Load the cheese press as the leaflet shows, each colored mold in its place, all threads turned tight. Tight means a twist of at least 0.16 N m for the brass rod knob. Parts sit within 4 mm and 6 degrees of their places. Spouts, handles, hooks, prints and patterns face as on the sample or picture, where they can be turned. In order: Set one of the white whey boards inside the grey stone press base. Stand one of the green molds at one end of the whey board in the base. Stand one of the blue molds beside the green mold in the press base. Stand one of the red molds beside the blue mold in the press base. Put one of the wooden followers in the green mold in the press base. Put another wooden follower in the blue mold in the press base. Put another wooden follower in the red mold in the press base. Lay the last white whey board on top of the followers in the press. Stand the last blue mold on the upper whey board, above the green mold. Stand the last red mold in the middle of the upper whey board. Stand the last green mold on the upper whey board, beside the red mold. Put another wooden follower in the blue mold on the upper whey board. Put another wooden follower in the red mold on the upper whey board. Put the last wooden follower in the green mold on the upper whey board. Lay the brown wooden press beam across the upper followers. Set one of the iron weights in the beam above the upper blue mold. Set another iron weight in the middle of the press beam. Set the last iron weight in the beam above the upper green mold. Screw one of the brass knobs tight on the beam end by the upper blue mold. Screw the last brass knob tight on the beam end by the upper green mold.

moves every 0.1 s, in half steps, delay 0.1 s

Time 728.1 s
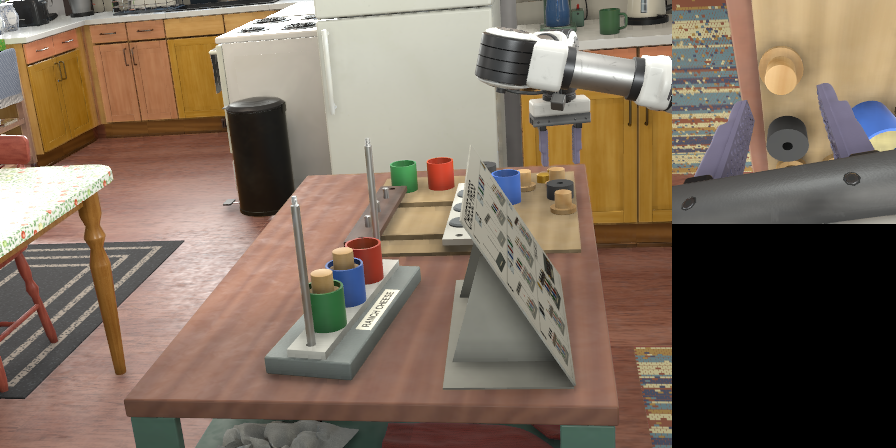C518 R602632712501600499400501501051e562561631

R501518504
R500508500
hold
hold
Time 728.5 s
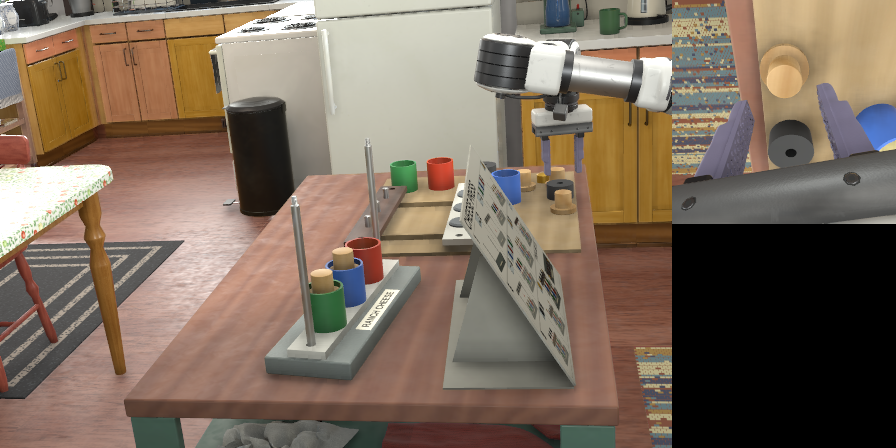C518 R603636713501600500400501501051e562563633

hold
R500506500
R500518500
R500536500
R498552499
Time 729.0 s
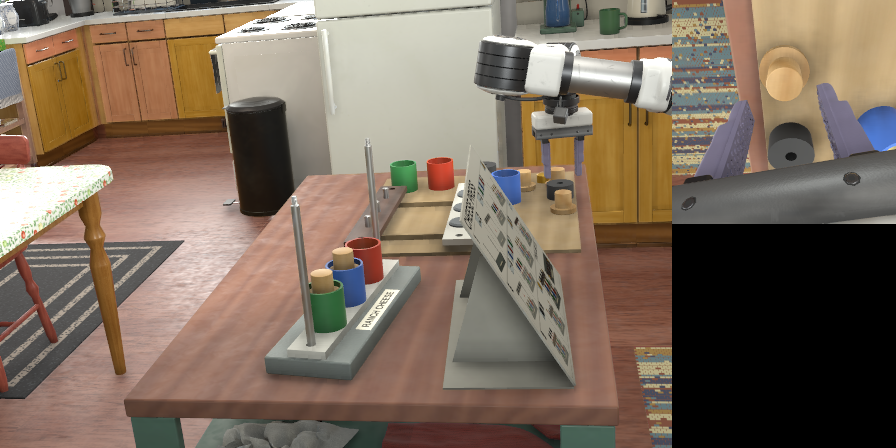C518 R603637713501600500400501501051e562564633

R498554501
R500548500
R500536500
R500524500
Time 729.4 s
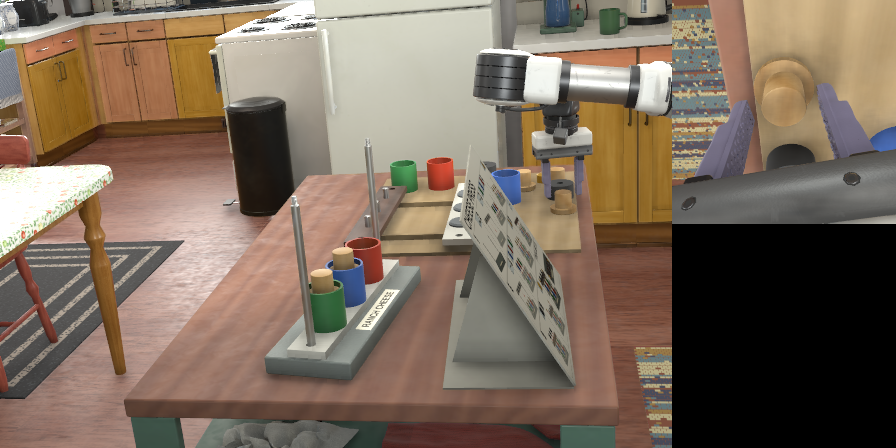C518 R603648713501600500400501502051e561569635

hold
R500504500
R500500500
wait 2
R500500500500500500479
hold
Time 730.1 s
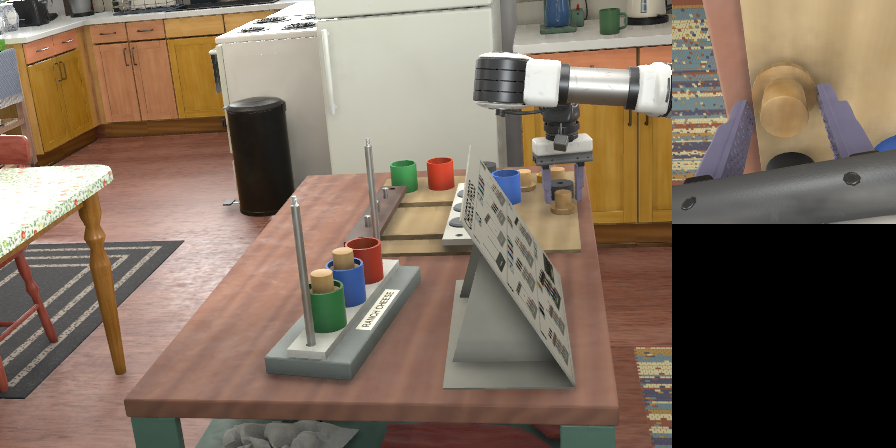C518 R603650713501600500400501501051e561571635

hold
hold
hold
hold
hold
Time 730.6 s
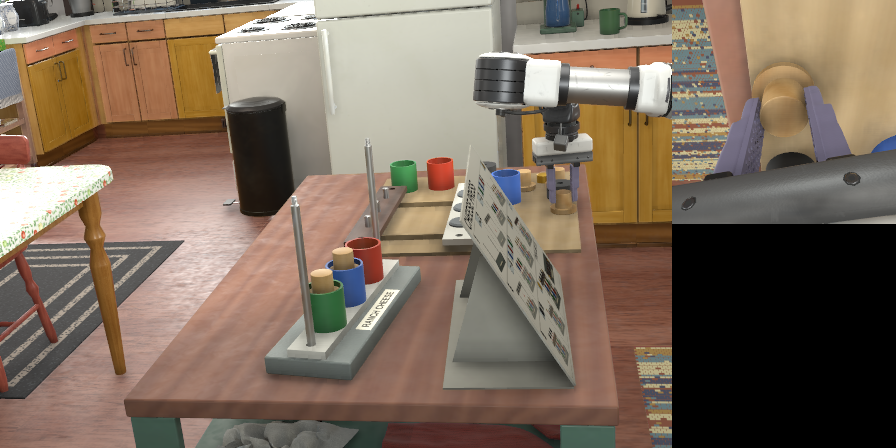C518 R603651713501600500400501501032e561571635

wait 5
R500494500
R500482500
R494464493
R484446479
R466430459
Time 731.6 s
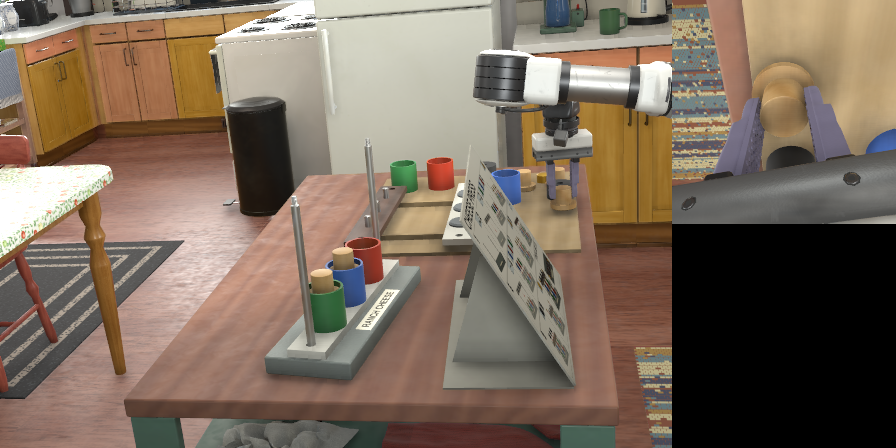C518 R602647712501600500400501502032e561569634

R450422439499498498500
R437418422499494498500
R431420413500492500500
R425424408498490501500
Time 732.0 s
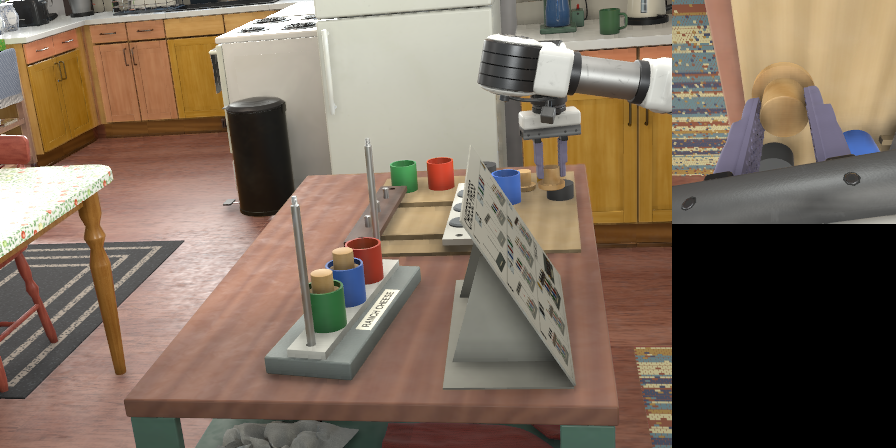C518 R593632702502600500400502500032e562561617

R423426407498488501500e533478383
R421428408500486500500e538484390
R420428410500484500500e541488400
R418428412500484500500
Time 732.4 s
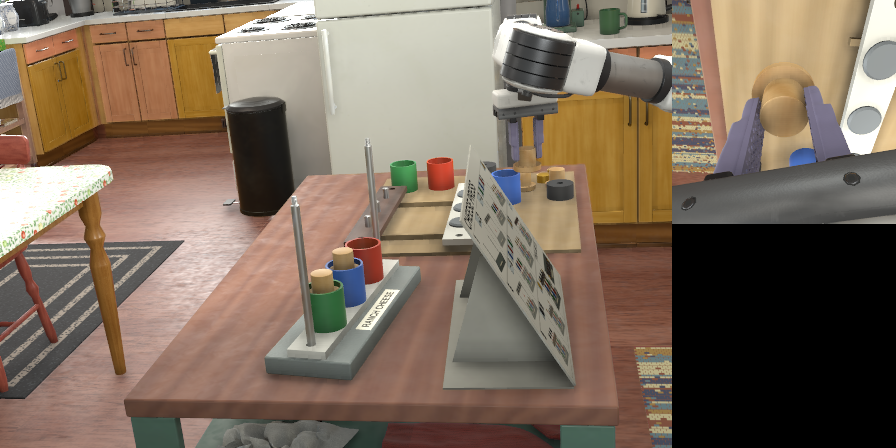C518 R578617683501600501400501492032e568556593

R417428415498484501500
R413428418498484501500
R410428421500484500500
R407428424500486500500
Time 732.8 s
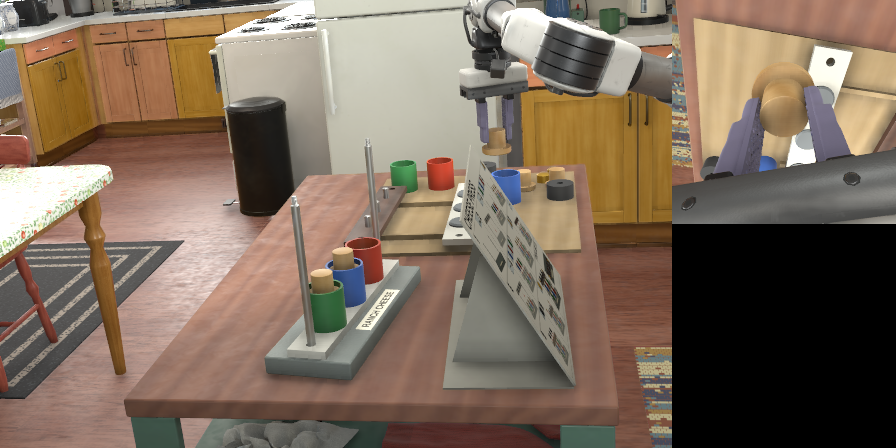C518 R561602666501600501402501481032e577553578

R403428427500484500500
R402428431498484501500
R400428436498484501500
R396430439500486500500
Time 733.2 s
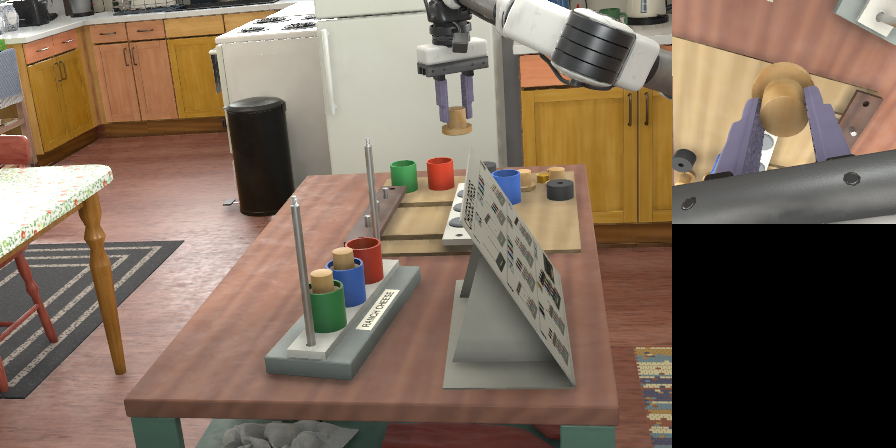C518 R541588651501600501405502470032e581550573

R394436438500484500500
R394458440499486502500
R400486444499486502500
R410522452499488502500
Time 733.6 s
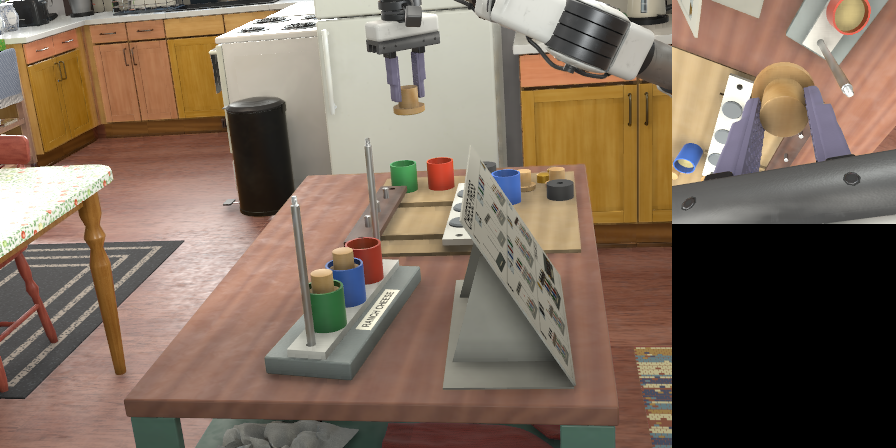C518 R520576639502600502408502460032e580546578

R422560459498490501500
R435596466498492501500
R450622476501494502500
R465634485501494502500
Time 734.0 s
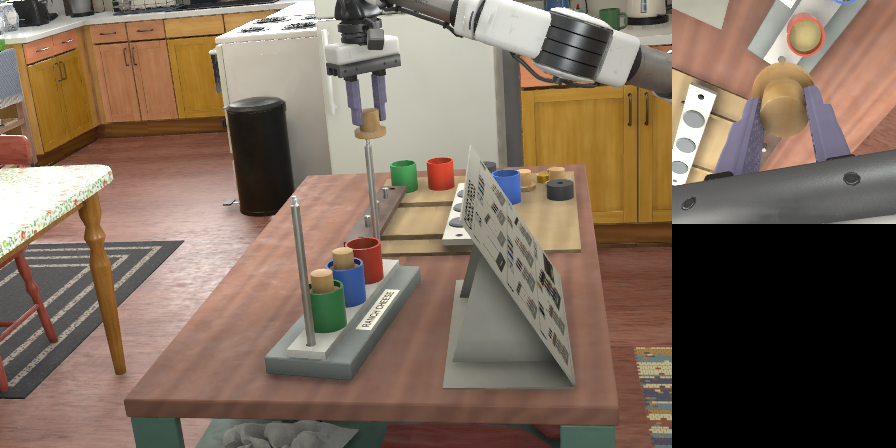C518 R504585630502600501411502454032e575552581

R478638489
R486626495
R493606498
R498578501
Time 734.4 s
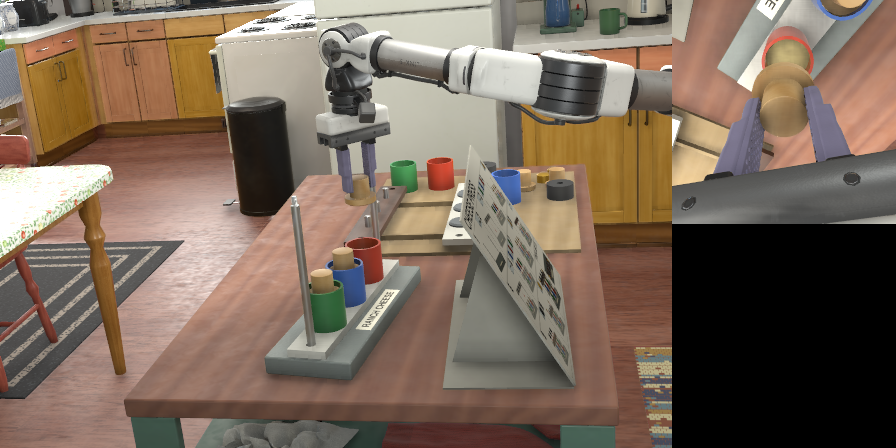C518 R499612628501600502413502451032e573565577

R500552500
R500528500
R500510500
R500502500
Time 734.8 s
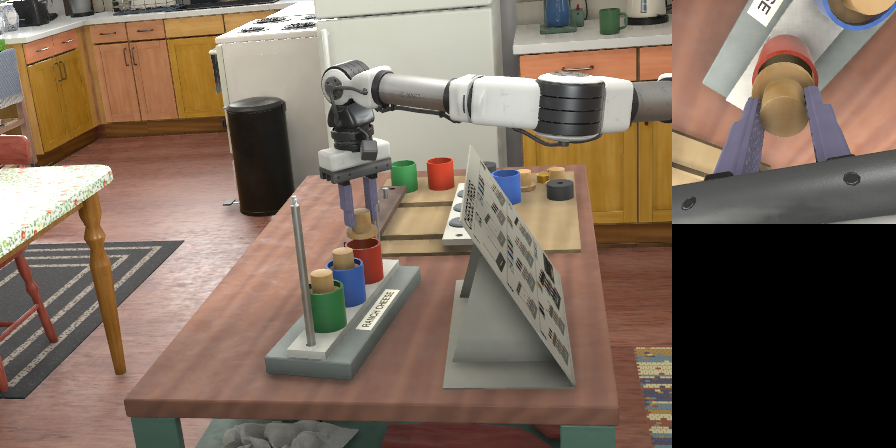C518 R499624628501600502413502451032e573570576

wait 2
R500502500498500501500
R498506501
R498510501
R498510499
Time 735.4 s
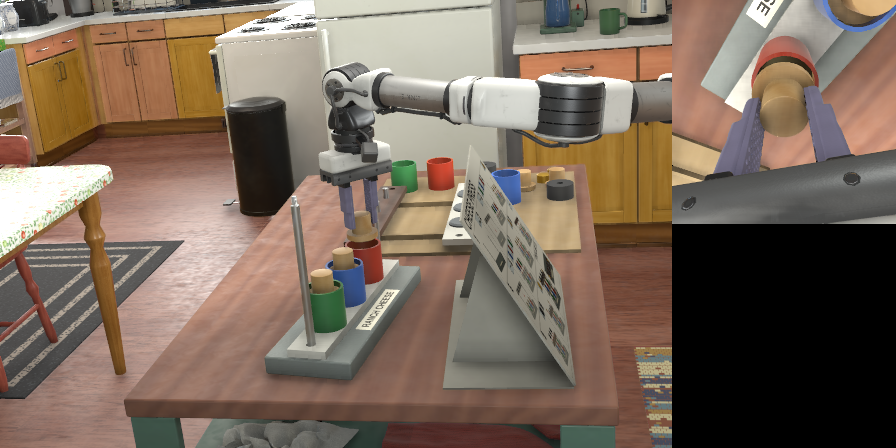C518 R499625628501600501413501451032e573571576

R499510498498500501500
R500510500
R501512502
R500512500
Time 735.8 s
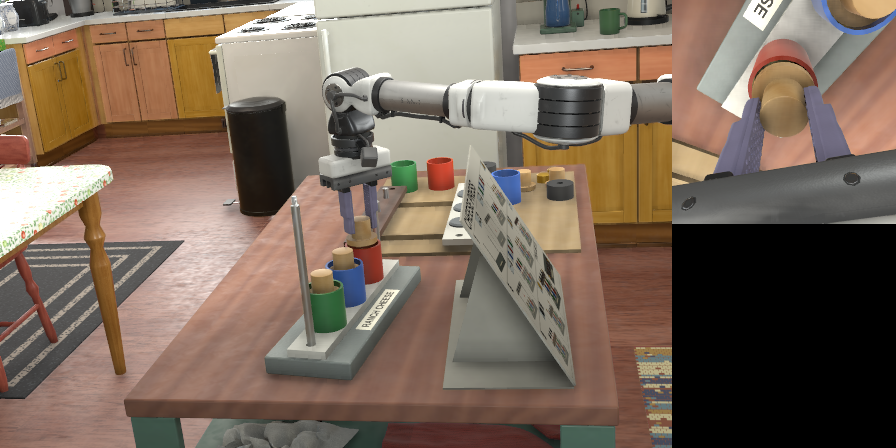C518 R499627628500600500413501451032e573571576

R500512500
R500510500
R500510500
R500510500
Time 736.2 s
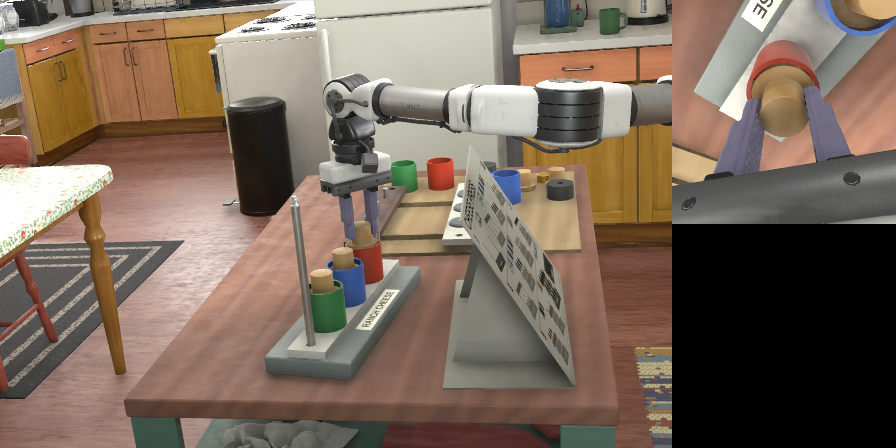C518 R499629628500600500413501451032e572573576

R500512500
R500512500
hold
R500504500
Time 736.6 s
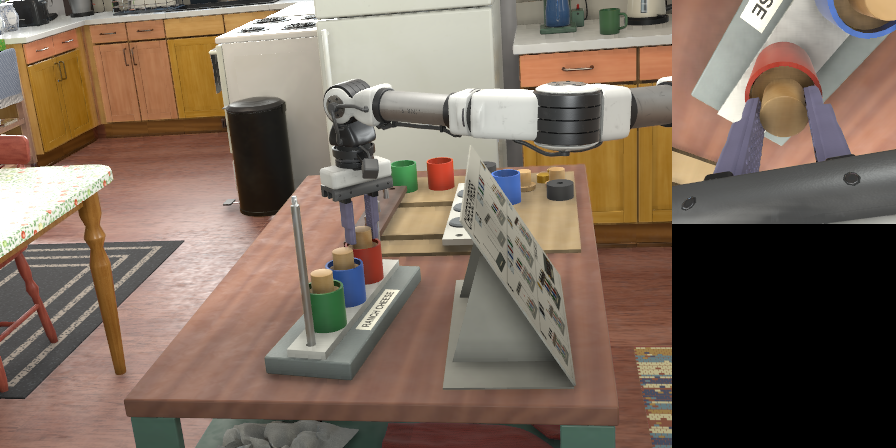C518 R499632628501600500413501451032e572574576

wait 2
R500502500500500500540
R500502500500500500540
R500500500500500500540
R500500500500500500540
R500500500500500500540
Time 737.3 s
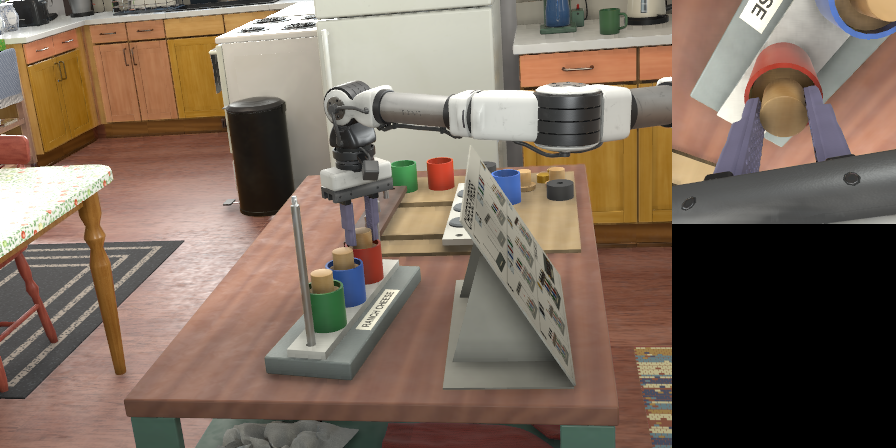C518 R499632628500600501413501451035e572574576

R499500498500500500529
hold
hold
hold
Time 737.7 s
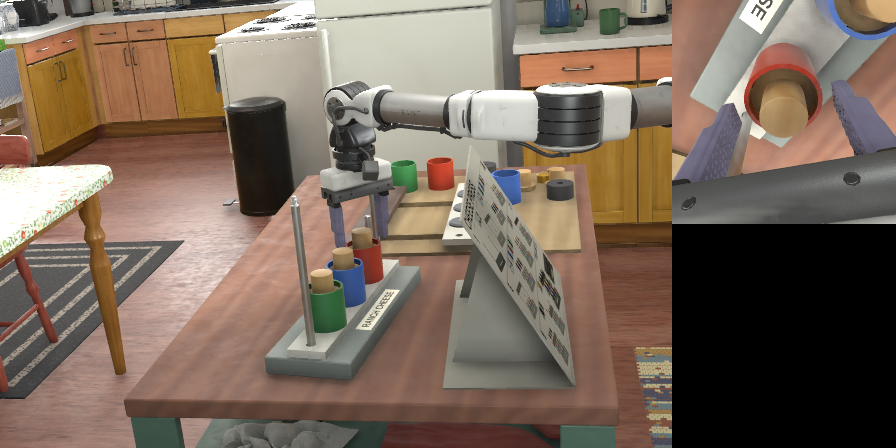C518 R499632628501600501413501451072e572574576

hold
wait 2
R501494502
R501482502
R505460503
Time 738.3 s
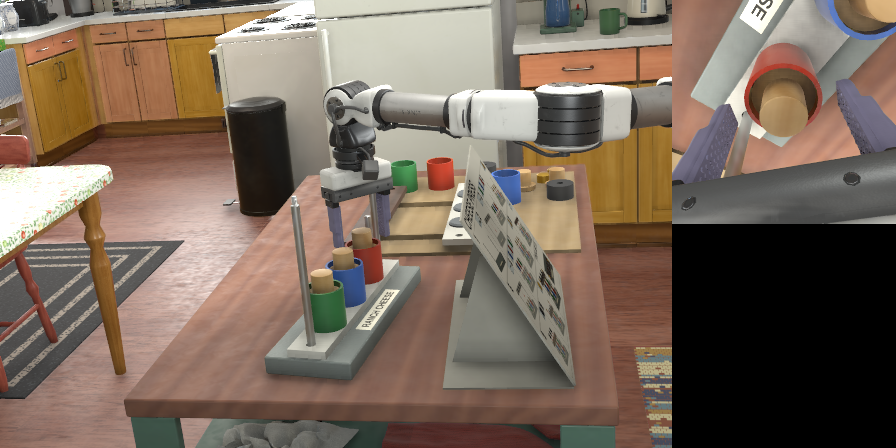C518 R499631628501600501413501451078e572574576

R509436504
R525416514
R547406529
R575416546
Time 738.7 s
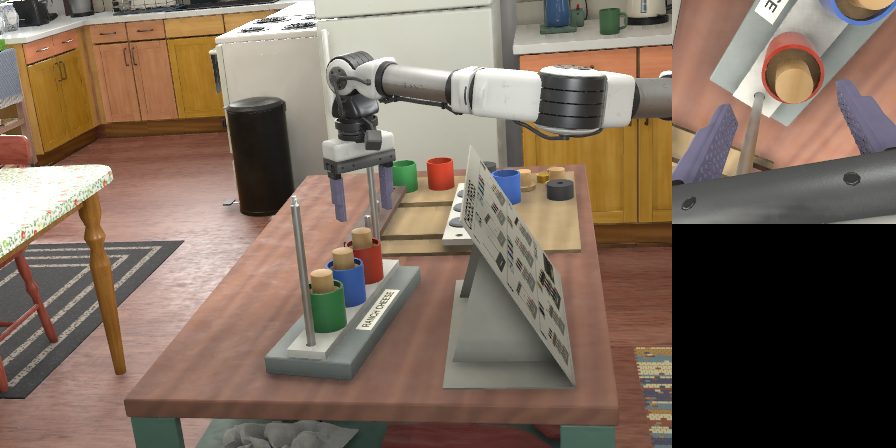C518 R502618630500600500413501451078e573568576

R599436560
R614460568499504498500
R620476575501510498500e511488489
R616486584501518498500e501492502
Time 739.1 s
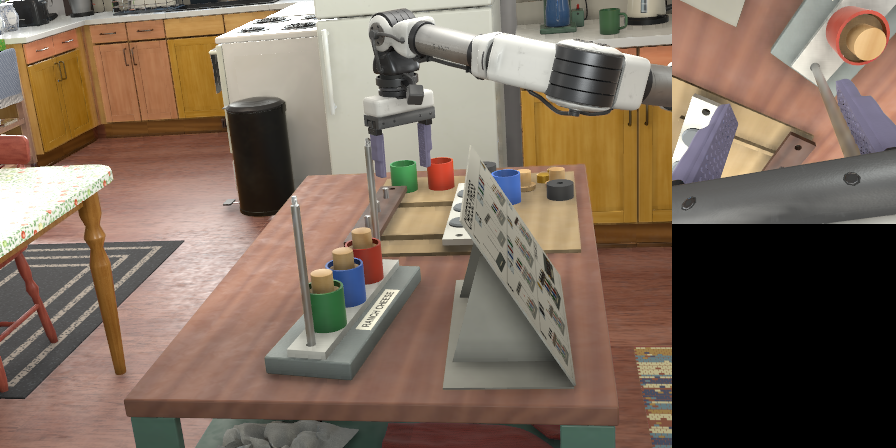C518 R522606641500600500412500453078e578559572

R609492595501528498500
R596492609499534498500
R583492621499536498500
R564490630499538498500
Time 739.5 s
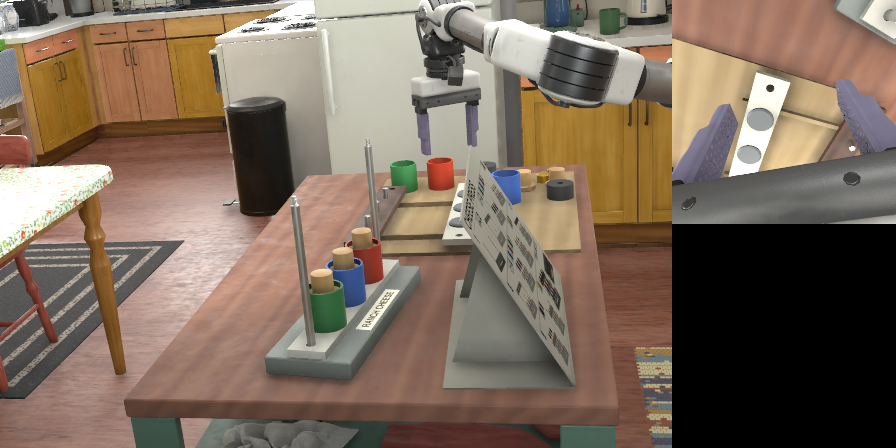C518 R543603660501600500404500471078e576557576

R546490637501538498500
R530496641501538498500
R518504642500538500500
R510524634500536500500
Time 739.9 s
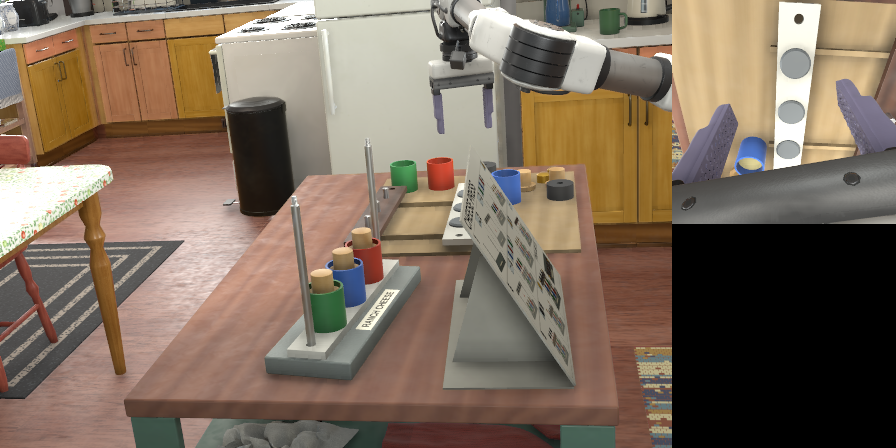C518 R551602688502600499400502497078e567555597

R506552623500534500500
R504584598502526499500
R501610572502518501500
R499616544502510501500
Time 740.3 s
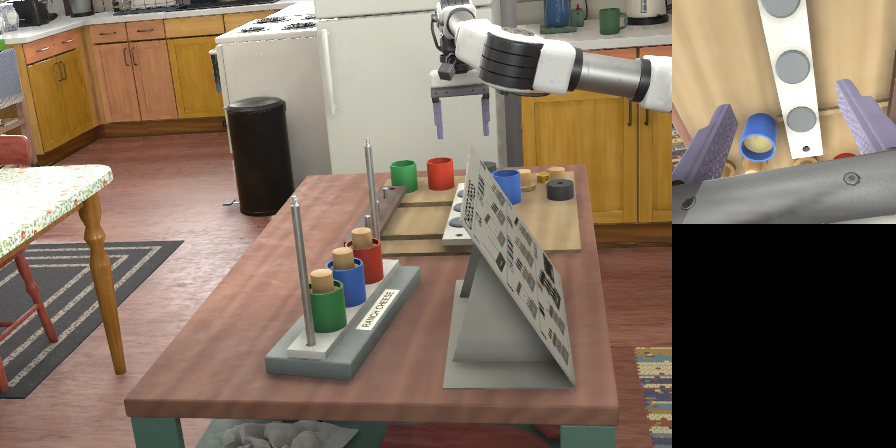C518 R553614710502600499402502518078e562560620

R500608523
R499582511500502500500
R499556504
R498530501
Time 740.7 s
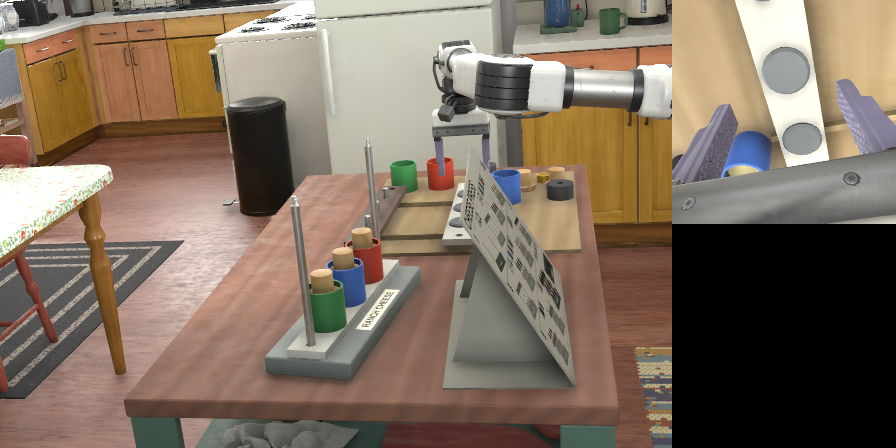C518 R553633715502600499402502521078e560570626

hold
R499502498
hold
hold
R500508500
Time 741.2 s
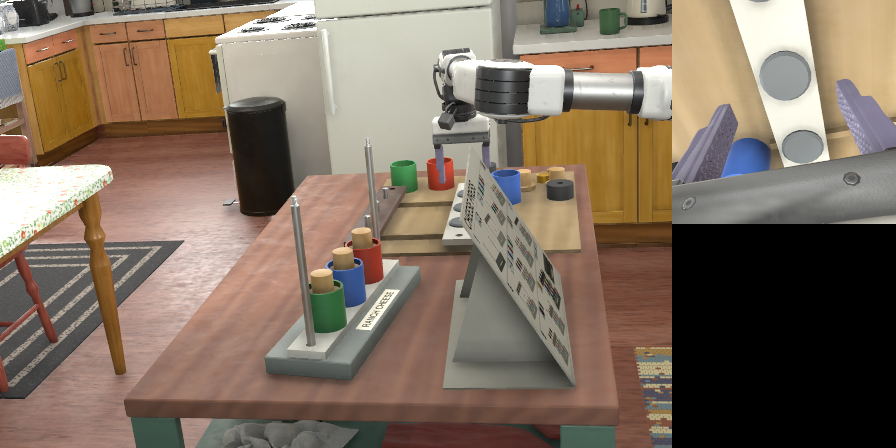C518 R553636715502600499402502521078e560572626

R500522500
R501544502502500501500
R501558502
R500562500
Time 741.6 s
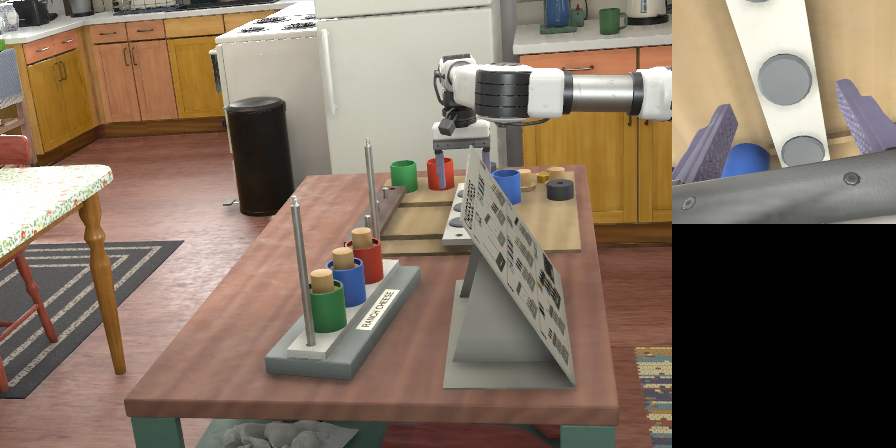C518 R553640715501600500402502521078e559574626

R500556500
R498542501
R500528500
hold
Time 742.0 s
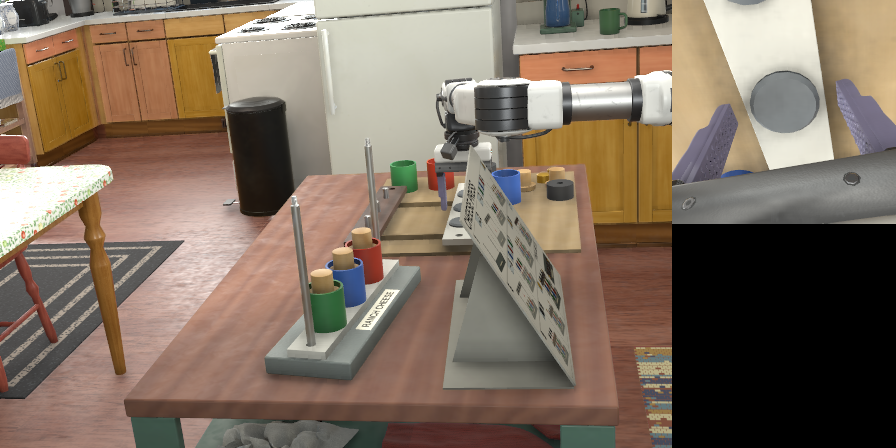C518 R554651716501600500402501521078e559580626

R500504500
hold
hold
R500500500500500500477
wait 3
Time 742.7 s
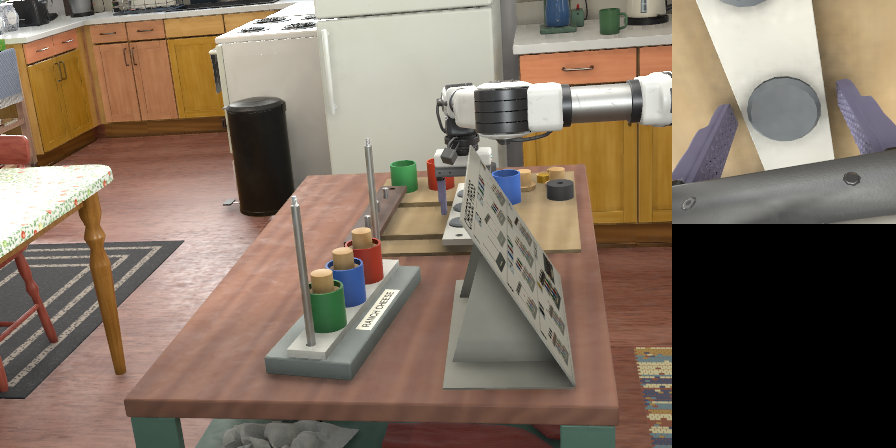C518 R553653716501600500402501521078e559580626

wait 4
R500500500500500500495
hold
hold
hold
R500494500
R500484500
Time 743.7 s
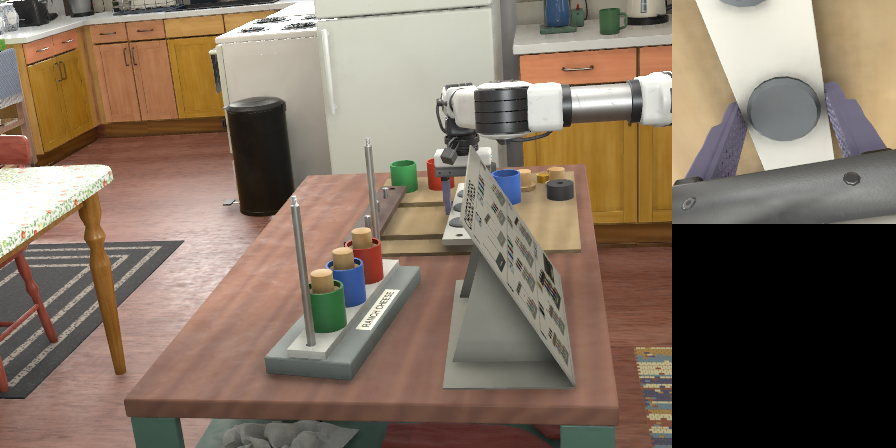C518 R553653716501600500402501521060e559580626

R500462500e500490494
R499436498
R499406496
R498382492
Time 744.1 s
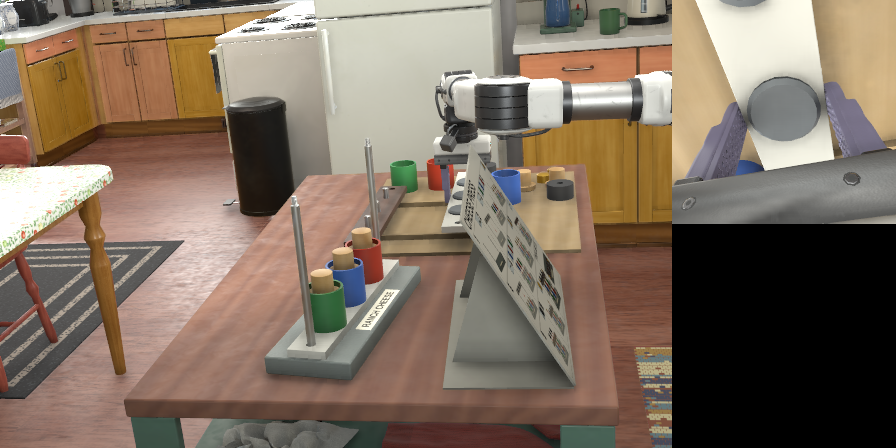C518 R553644715501600500402501521060e559578626

R496368485500502500500
R493364473
R487368460500504500500
R483374446500504500500
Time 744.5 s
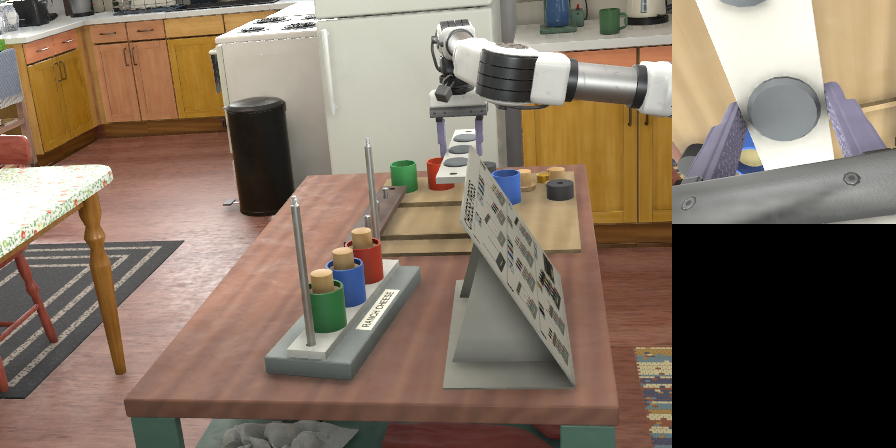C518 R552618711501600500403501522060e561566622

R476386428500504500500
R471402408499504498500
R464426392499504498500
R459448381500504500500
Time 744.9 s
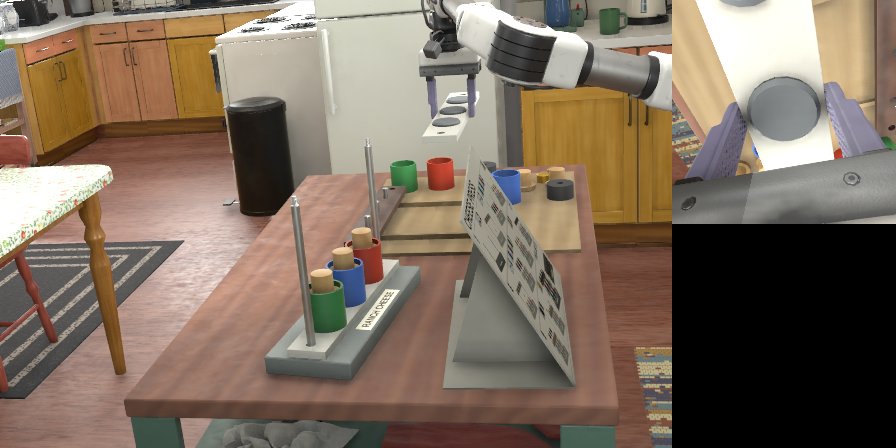C518 R547597696501600500403501526060e564555611

R455464373500506500500
R452474370
R447478374498504501500
R441478375498504501500e534496428
